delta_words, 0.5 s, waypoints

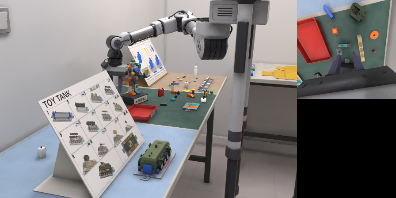R -153 424 1588, 0 100 0, -96 0 28, 33. Base. Camera 520, 0 28 96, 100 -1 0

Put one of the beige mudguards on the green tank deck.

R left 51 down 25 away 50 ccw 1 B500500500
